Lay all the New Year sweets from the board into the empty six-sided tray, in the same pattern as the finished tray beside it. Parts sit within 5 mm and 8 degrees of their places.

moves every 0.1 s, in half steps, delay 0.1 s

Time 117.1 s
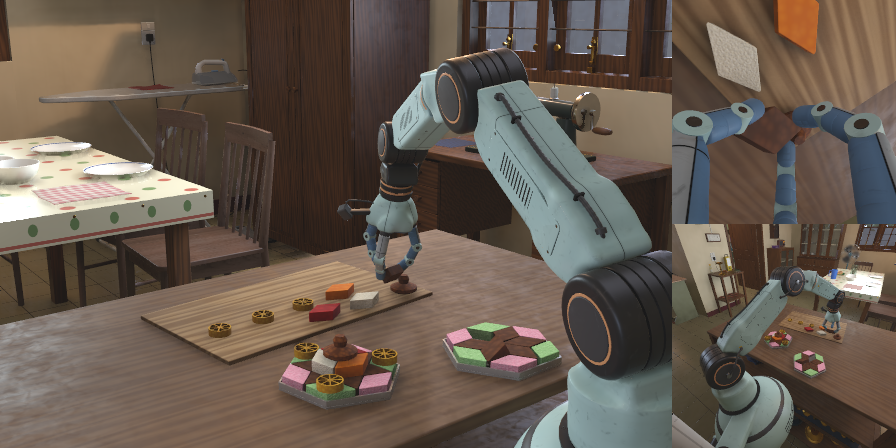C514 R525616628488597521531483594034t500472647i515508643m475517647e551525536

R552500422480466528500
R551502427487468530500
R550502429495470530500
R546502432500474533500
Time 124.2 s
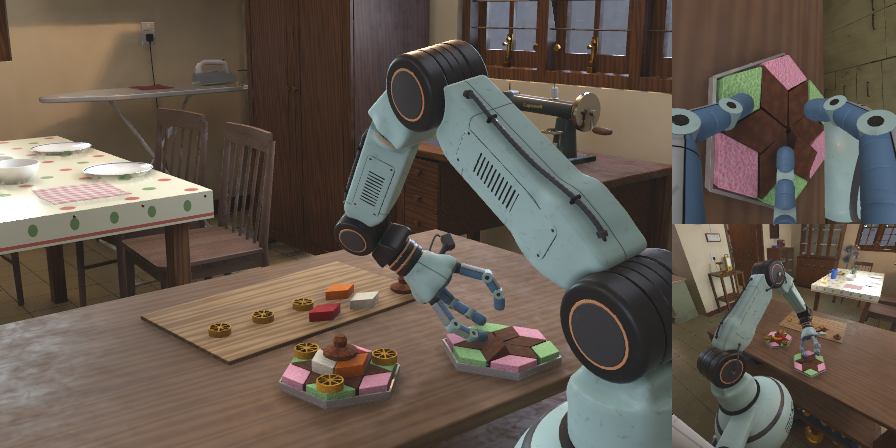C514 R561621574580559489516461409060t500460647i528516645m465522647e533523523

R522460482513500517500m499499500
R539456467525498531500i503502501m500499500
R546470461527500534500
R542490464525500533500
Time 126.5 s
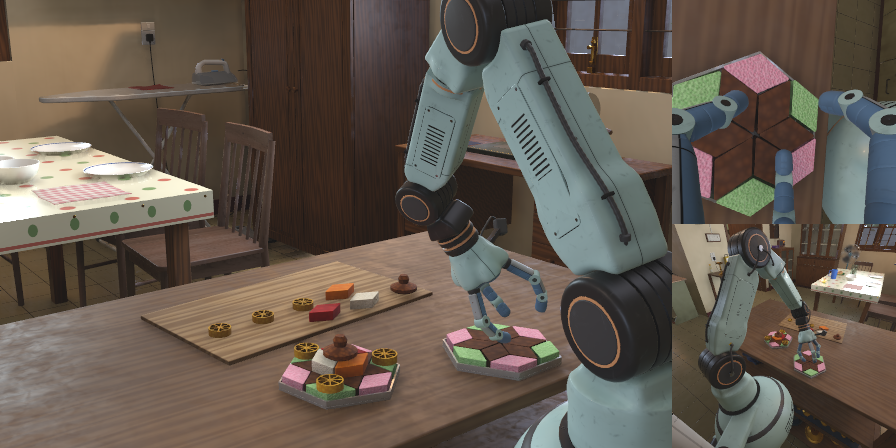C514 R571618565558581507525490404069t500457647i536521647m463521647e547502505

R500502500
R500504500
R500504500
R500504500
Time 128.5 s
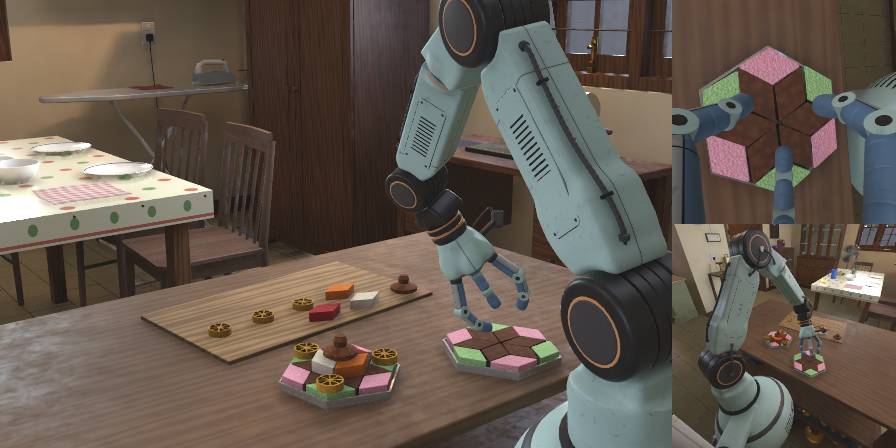C514 R564615568553585503502502400058t500463646i531518646m468518646e547502506

R444496531521556517500t500498501
R444496531521558517500t500499500
R443498529519558518500
R443498529517558518500
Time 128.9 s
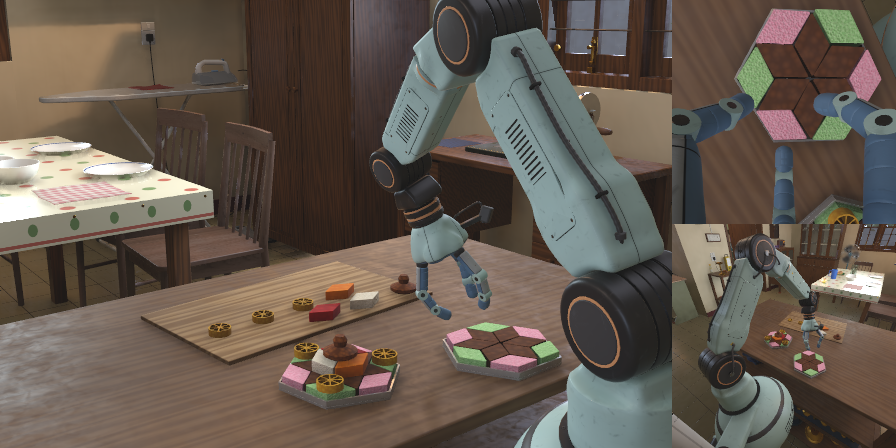C514 R551614575541591497459516410060t500462647i533519647m467519647e546505510

R444498531515558519500
R444498531513560517500
R442500530511560518500
R442500530511558518500
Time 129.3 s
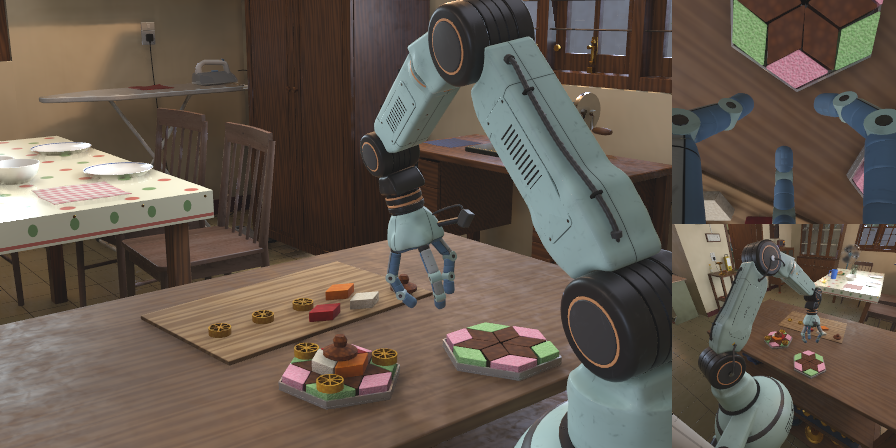C514 R538614581527596492422517439060t500462647i533519647m467519647e545509515

R442500532509560518500
R444500531505560519500
R444502531503560520500
R442502532501560520500
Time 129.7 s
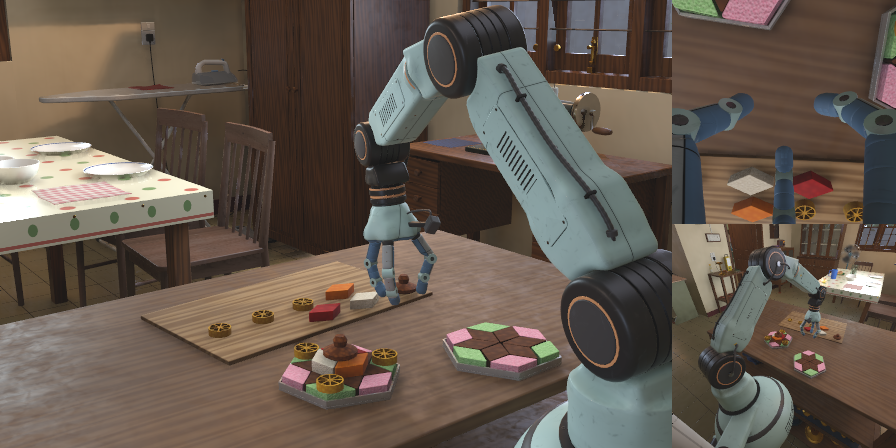C514 R525614588510599490402508481060t500462647i533519647m467519647e544513520

R440504532499560521500
R442504532497558521500
R442504532496558524500
R440506532492558525500
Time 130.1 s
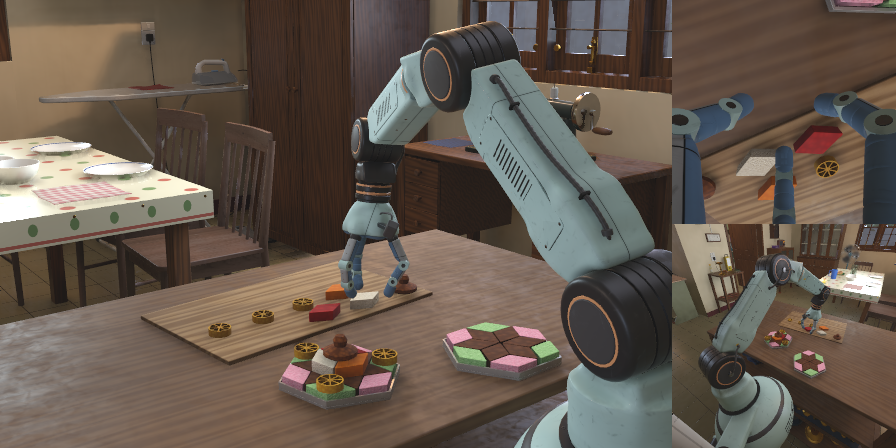C514 R512615595490599490404493526060t500462647i533519647m467519647e543518526

R440508532490558523500
R444512531487554522500
R449514526489546521500
R464516520492534517500
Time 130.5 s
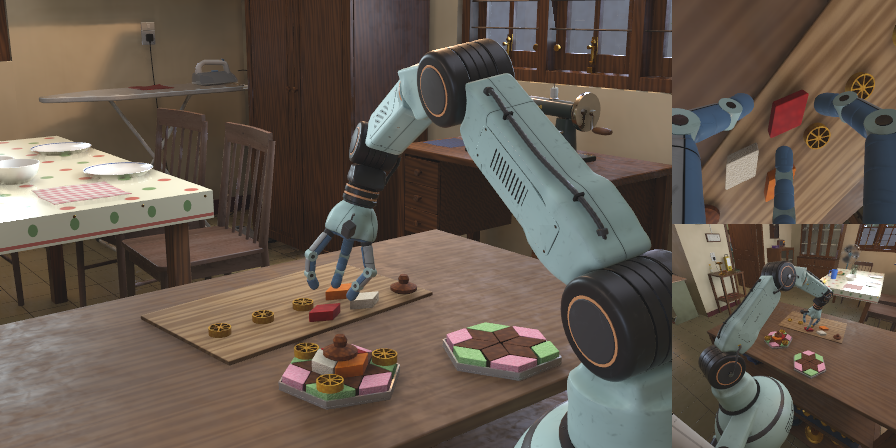C514 R498616602469595491425482564060t500462647i533519647m467519647e543524531

R478516512494520510500
R491510504497508505500
hold
hold
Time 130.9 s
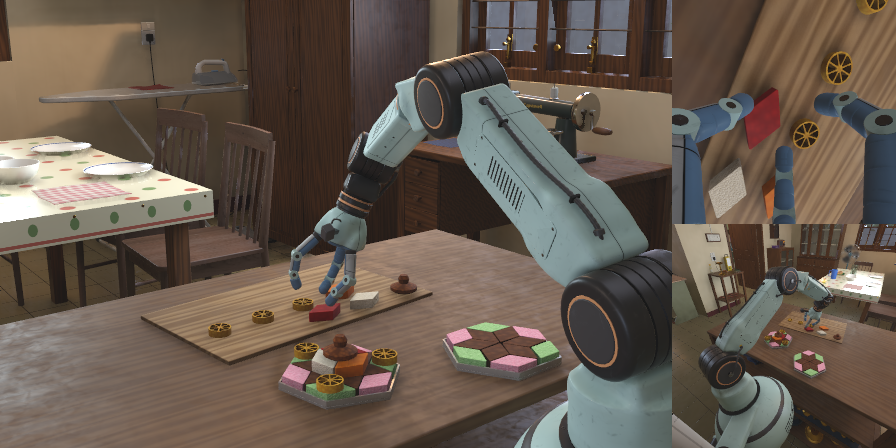C514 R492619605460592493439480577060t500462647i533519647m467519647e542528533

hold
R502508501
R502516501
R502520499500498500500
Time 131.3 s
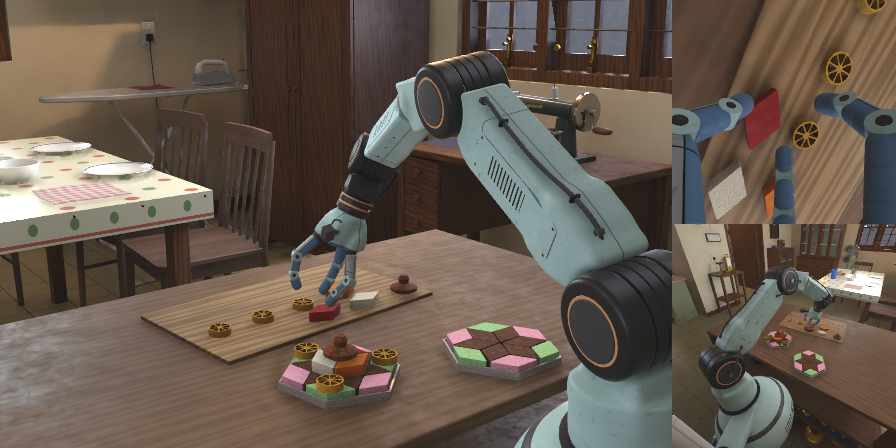C514 R492620605460591493439480577060t500462647i533519647m467519647e542528534

R502522499
R500522500
R500518500
R500510500
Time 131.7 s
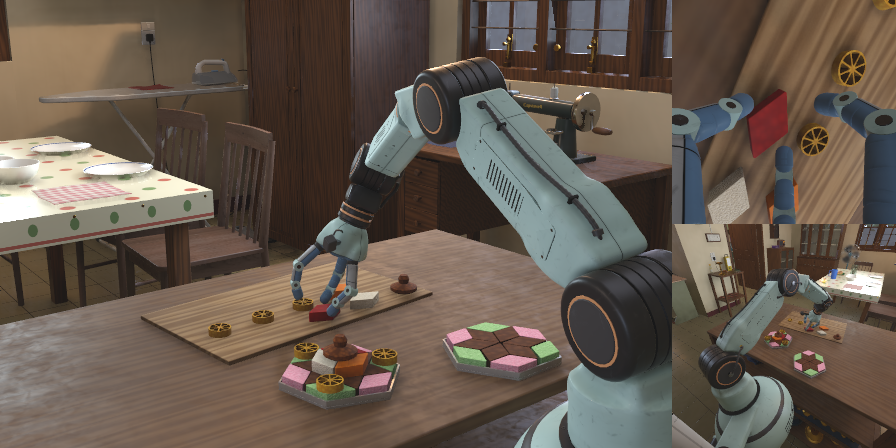C514 R493624605460591493439480576060t500462647i533519647m467519647e542530535

hold
hold
Rt500506500i494497500m506497500
Rt500513500i489494500m511494500
Rt500510500i492495500m508495500
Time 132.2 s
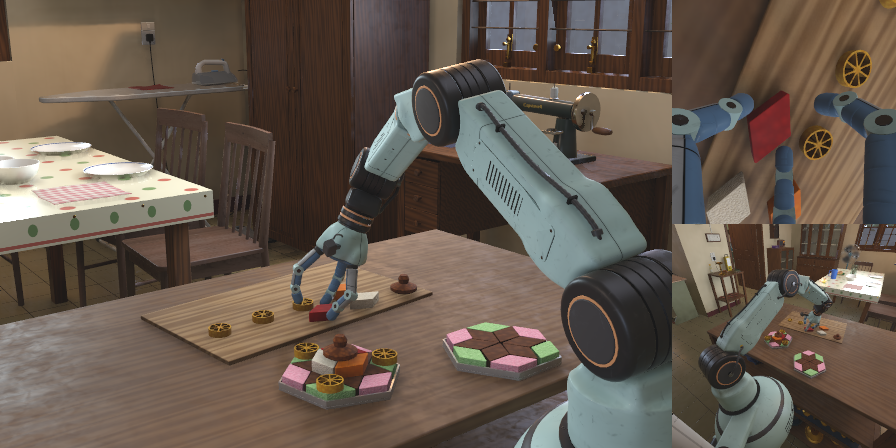C514 R493625605460591493439480576058t500463647i532518647m468519647e542530535

Rt500505498i494497498m506496498
Rt500505498i494496497m507495497
hold
R500498500t500507499i494497499m507494498
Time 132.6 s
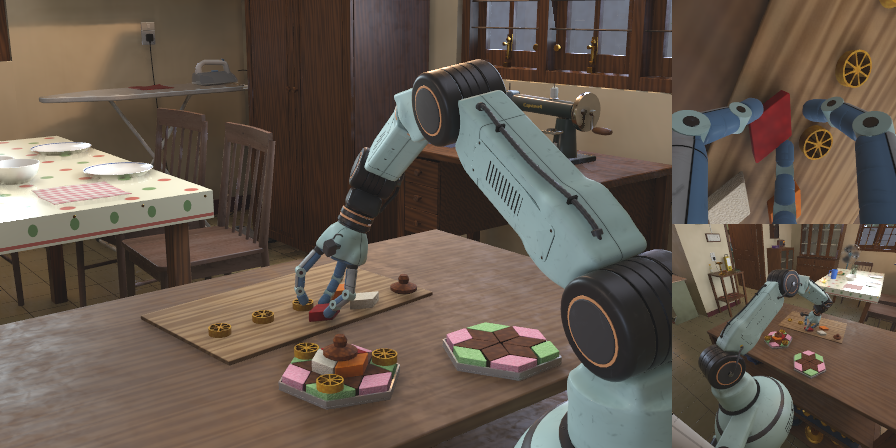C514 R493625605460591493439480576040t500471646i523513645m476515646e542530535

R500488500
R505476497t500506498i498499500m506493498
R534458479500494500500
R568448460500486500500
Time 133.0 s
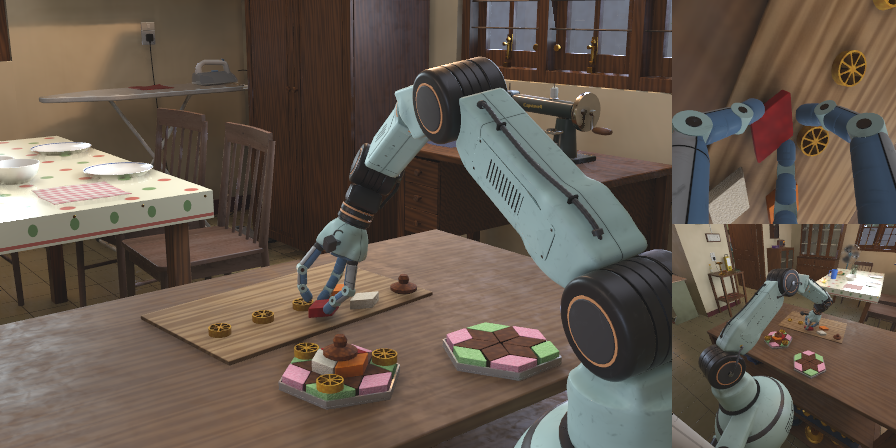C514 R493623604460591493439479576035t500472647i517510644m477516647e542529534

R590454448500482500500
R599470443500480500500m505492497
R605482442498480501500
R606490439498480499500
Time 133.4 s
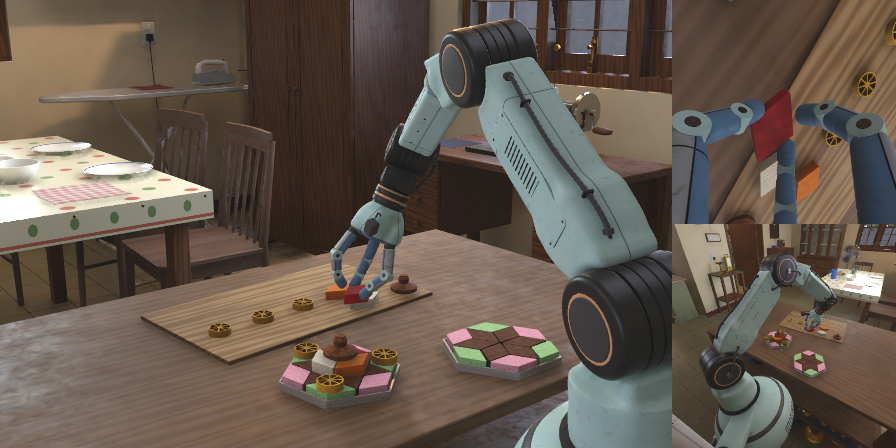C514 R508614596461591489432479570035t500472646i517510644m477516647e551515527

R604494440498478499500
R606496439499478498500
R606500439499478498500
R604506440498478499500
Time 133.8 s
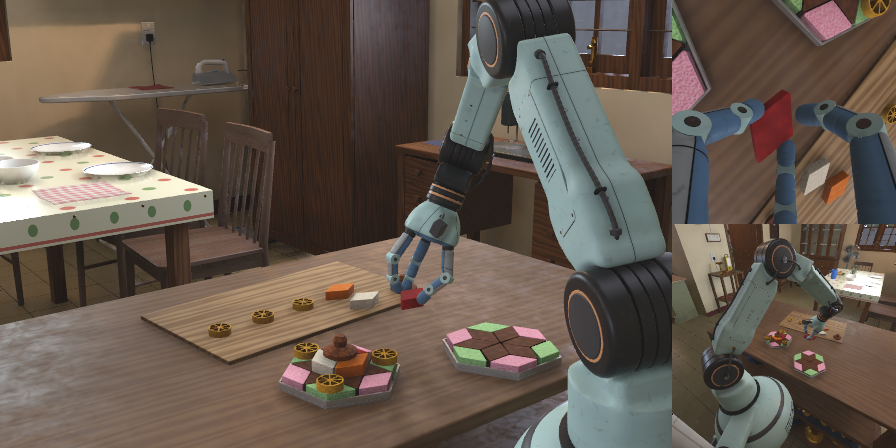C514 R533612581463591483421479557035t500472646i517510644m477516646e561506520

R599510443498480499500m504491498
R586514451499484498500
R559516464499488498500
R532516481499492498500
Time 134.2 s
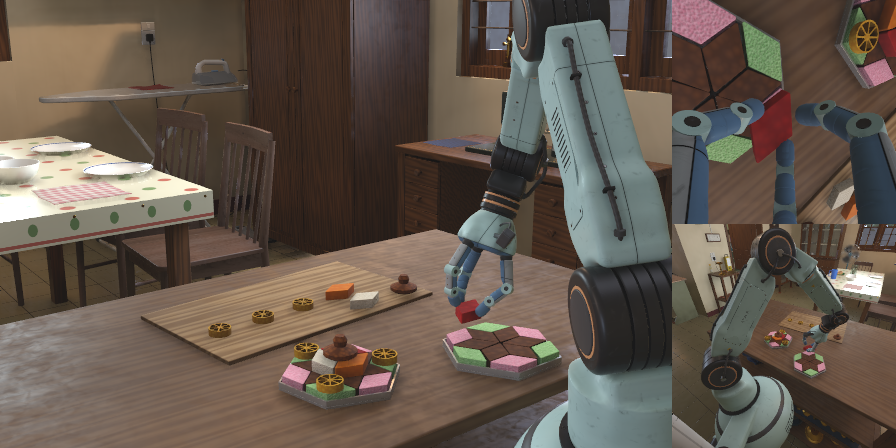C514 R554614569466591478414479546035t500472646i517510644m476515647e570502516

R514510492
hold
hold
hold
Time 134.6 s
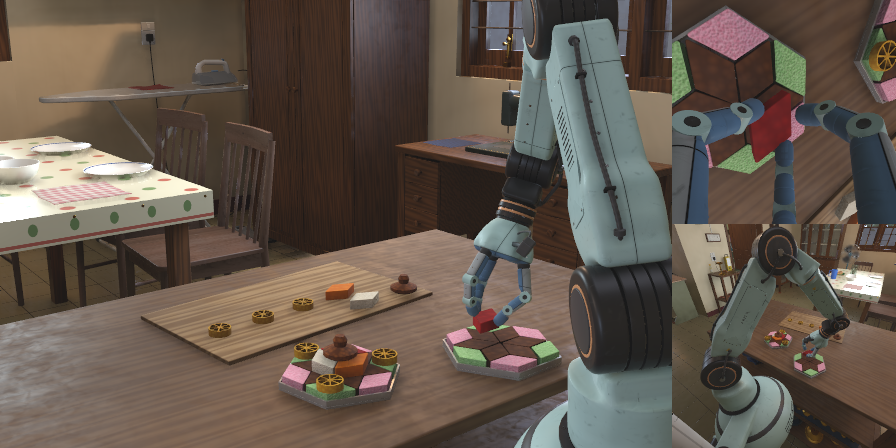C514 R559616566467591476412479543036t500472646i517510644m475515647e572502516

R502508499
R504516499499500498500
R502520499
R500522500
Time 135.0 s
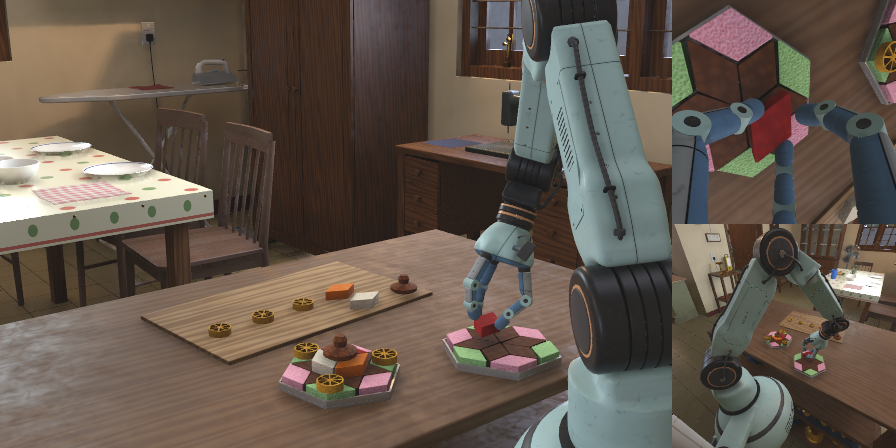C514 R559618566468592476412480543036t500472646i517510644m475515647e572502517

R500522500
R500518500
R500510500
hold
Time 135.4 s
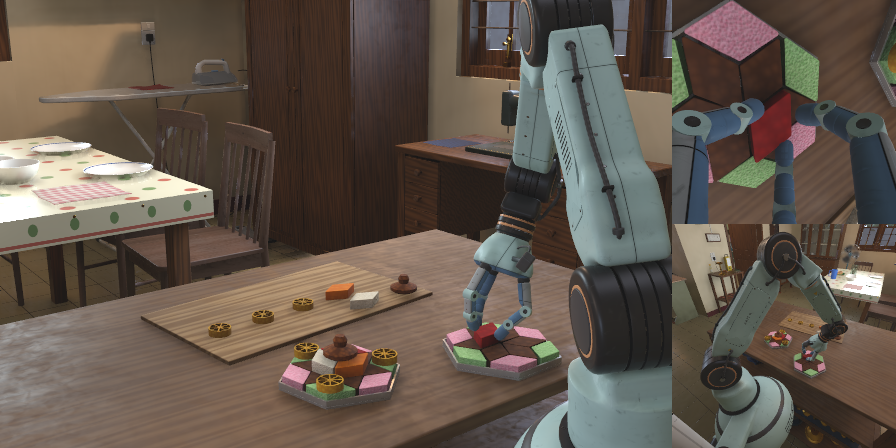C514 R559622566468592476412480543036t500472646i517510644m475515647e572504520

hold
R500500500t500503499m503496499
R500498500t500500499m501500500
Rt500498500i502501500m498501500
R499496498t500496500i504502500m496502500
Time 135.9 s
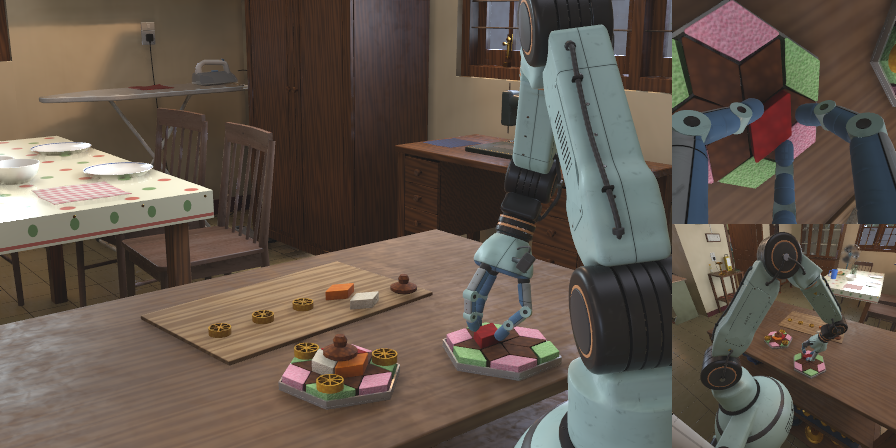C514 R559622566468592476412480543036t500471646i517510644m475515647e572504520

R498494499t500490500i512507501m491504499
R496488499i512507501
R495476505500502500500t500495500i511506502m495502500
R488468516500504500500
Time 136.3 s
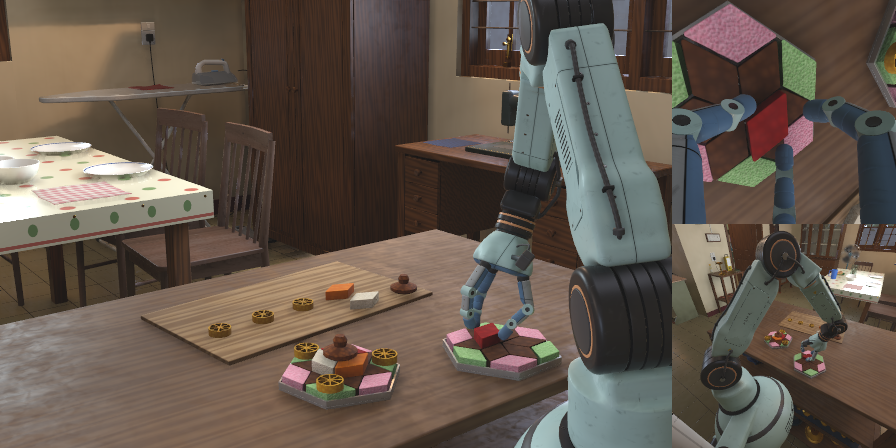C514 R559621566468592476412480543049t500464646i524514645m470518647e571503519

R458472546500510500500t500501500i503502501
R429480578500518500500m501500500
R415488594500520500500i501501500
R414494597500522500500
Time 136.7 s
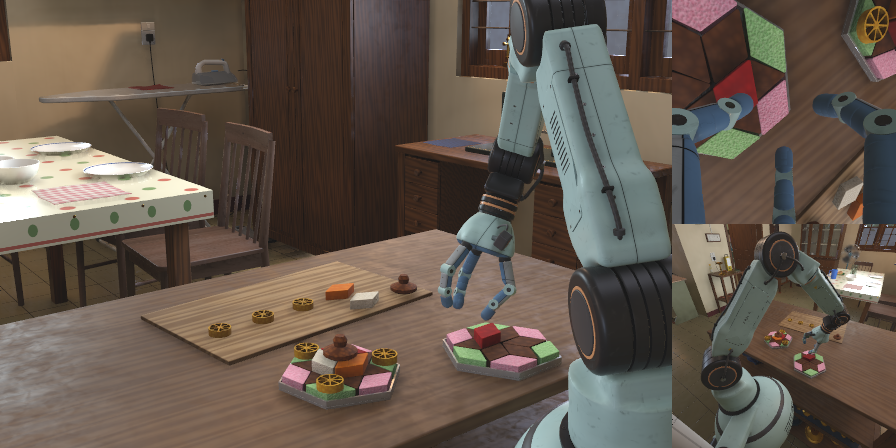C514 R550615575467592479415481550060t500462646i532518646m467519647e568505520

R413500595501522502500
R413502595501522502500
R414506597502522501500
R415510594502522501500
